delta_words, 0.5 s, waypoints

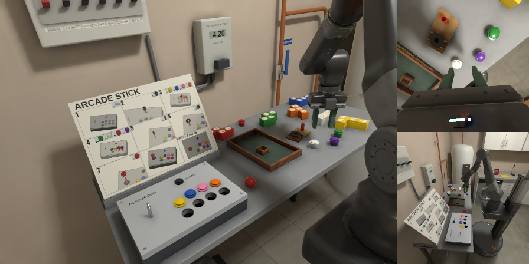R 418 412 776, -1 100 -1, 99 0 -14, 43. Base. Camera 1305, -4 46 89, 100 9 0

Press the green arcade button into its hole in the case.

R right 100 down 21 away 60 ccw 5 B500500500
